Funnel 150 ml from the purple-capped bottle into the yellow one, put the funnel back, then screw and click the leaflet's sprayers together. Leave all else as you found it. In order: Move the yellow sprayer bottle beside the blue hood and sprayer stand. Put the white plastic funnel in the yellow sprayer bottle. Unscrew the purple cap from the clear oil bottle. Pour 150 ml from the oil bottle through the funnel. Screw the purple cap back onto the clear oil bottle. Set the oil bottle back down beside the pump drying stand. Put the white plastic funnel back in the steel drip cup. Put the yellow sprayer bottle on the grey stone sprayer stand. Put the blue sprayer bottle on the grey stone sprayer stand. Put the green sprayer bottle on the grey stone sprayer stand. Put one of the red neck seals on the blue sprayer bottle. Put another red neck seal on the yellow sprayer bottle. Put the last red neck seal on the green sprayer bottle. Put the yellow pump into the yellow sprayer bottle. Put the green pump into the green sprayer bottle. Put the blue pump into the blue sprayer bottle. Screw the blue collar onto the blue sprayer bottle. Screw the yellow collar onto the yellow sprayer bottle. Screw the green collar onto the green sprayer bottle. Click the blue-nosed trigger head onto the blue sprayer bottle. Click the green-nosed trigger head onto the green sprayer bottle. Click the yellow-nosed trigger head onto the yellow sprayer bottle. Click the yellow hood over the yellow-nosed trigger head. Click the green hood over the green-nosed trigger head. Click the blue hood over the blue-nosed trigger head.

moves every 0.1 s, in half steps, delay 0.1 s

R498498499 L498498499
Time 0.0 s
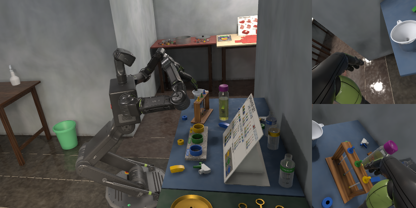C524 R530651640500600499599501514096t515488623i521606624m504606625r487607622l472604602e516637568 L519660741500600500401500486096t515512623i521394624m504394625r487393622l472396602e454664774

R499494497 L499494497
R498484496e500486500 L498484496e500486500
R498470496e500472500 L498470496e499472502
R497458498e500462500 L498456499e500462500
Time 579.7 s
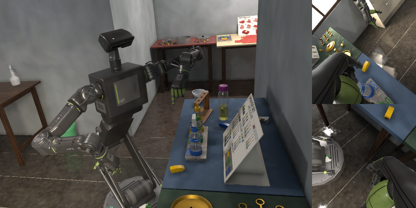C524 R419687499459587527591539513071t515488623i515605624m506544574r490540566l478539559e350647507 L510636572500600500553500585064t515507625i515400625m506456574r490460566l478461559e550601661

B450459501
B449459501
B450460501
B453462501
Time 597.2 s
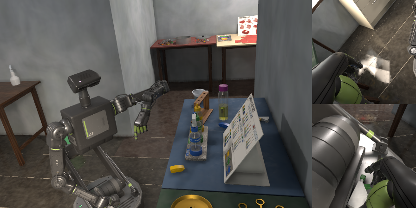C524 R383837600472588538579499562065t515491624i515599626m506544574r490540566l478539559e323748563 L455691582500600500552500585064t515507625i515400625m506456574r490460566l478461559e491656671

R496506502
R496506502
R499506502
R499504502
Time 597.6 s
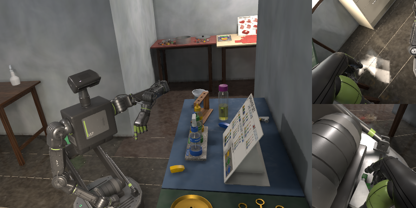C524 R383839600472588538578499562065t515491624i515599626m506544574r490540566l478539559e323748564 L455691582500600500552500585064t515507625i515400625m506456574r490460566l478461559e491656671

hold
hold
hold
Re502498489
R501498498e506494470
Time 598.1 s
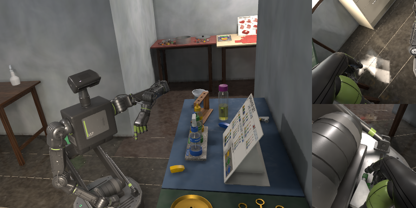C524 R383839601472588538579499562065t515491624i515599626m506544574r490540566l478539559e324748564 L455691582500600500552500585064t515507625i515400625m506456574r490460566l478461559e491656671

Re509492458
Re512492455
Re515490457
R501498498e518490459
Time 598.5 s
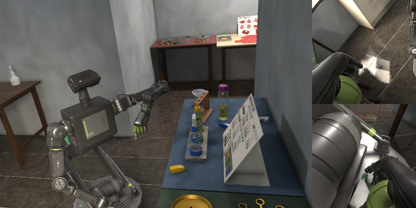C524 R383839601472588538578499562065t515491624i515599626m506544574r490540566l478539559e326746556 L455691582500600500552500585064t515507625i515400625m506456574r490460566l478461559e491656671

Re520488460
Re523488463
Re524488465
Re526488469
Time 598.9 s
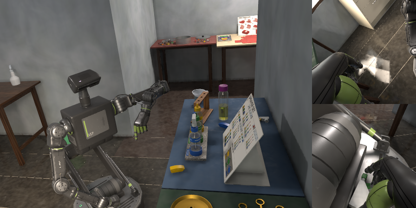C524 R383839601471588538578499562065t515491624i515599626m506544574r490540566l478539559e330744547 L455691582500600500552500585064t515507625i515400625m506456574r490460566l478461559e491655671

R502498501e528488470
R503498499e530488474
Re527488478
Rt500511501i500495500e524490483
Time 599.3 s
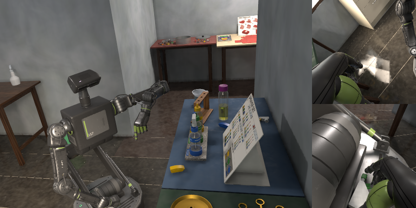C524 R383839601471588538578499562065t515491624i515599626m506544574r490540566l478539559e336741541 L455691582500600500552500585064t515507625i515400625m506456574r490460566l478461559e491656671

R500500500t500515501i500492500
Rt500514500i500494499
R499500502t500505500i500499499
Rt500514501i500490502m500500498r500500498l501500499
